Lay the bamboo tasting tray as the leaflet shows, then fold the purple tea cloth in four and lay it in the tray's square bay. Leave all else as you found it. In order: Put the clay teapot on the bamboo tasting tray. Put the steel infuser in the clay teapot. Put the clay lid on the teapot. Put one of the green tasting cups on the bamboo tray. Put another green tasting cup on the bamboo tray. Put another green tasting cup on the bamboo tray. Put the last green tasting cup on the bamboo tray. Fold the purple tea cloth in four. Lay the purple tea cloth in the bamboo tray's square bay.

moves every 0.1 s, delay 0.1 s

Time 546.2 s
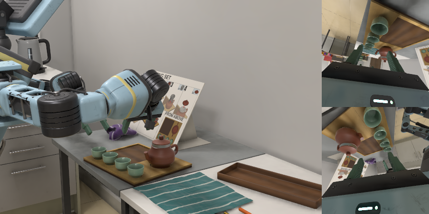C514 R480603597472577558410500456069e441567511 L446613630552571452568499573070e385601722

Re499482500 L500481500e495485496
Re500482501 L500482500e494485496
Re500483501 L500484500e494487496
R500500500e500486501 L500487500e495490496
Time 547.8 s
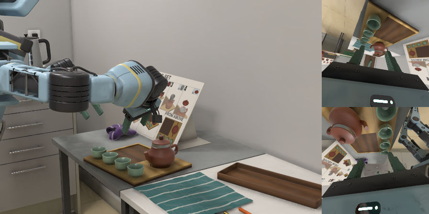C514 R477604607470581550431518430069e446554518 L440603642558570459557500582060e373595725

R492503532502470482500 L476508551500485499500
R492504531502470482500e517497525 L476508551500485499495
R493504531503470482500e516496526 L476509551500485499500
R494504531503471483500 L476509551500485499495
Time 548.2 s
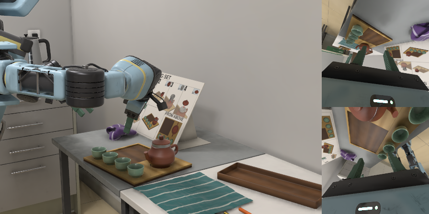C514 R474606620472587540476534409069e454554528 L430606664567569473538499592050e356599737

R493505531502470483500 L476508551500485499500
R493506531502469484500 L476508550500485499497e450494522
R493507532502469485500 L478507546500486499500e453490519
R493508531501469486493 L481506540500488499500
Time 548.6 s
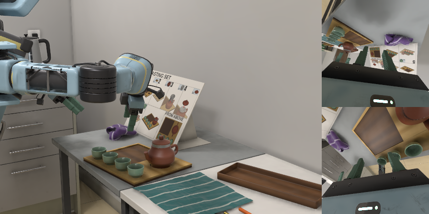C514 R471609634478592532527537411069e460554541 L420610686573567488517500599042e335599747

R493509531501469487500 L487505530500492499500
R493511531500469488492 L492504520500495500500
R493513531500467489500 L497502510500497500500
R493514531499467491494e506501542
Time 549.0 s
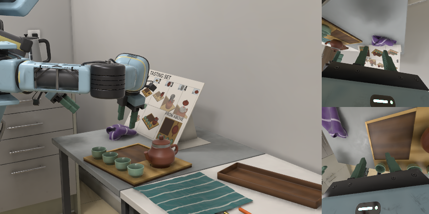C514 R468613647482596523570529435056e465555556 L415612697574567496505500600042e320595752

R493515531498467491500
R493515531498466491494
R492516531498466492500 L500499500
R493517531498467492493
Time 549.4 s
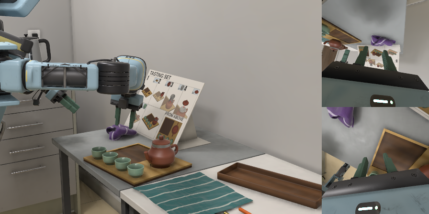C514 R465620660485598513596517478044e467556575 L415612697575566496505500600042e320595752

R493516531497466492500
R494516531497466492494
R494516531497466492500
R494515530498468493497
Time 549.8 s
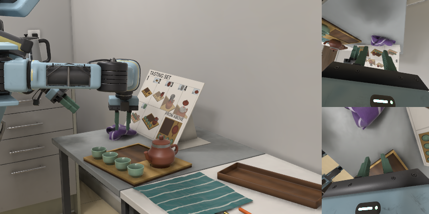C514 R462627674493600503596506526031e464559594 L415612697575567496505500600042e320595752

R495512525498474494500
R497509518499481495500
R498504509500490497500
R499501502500497499500
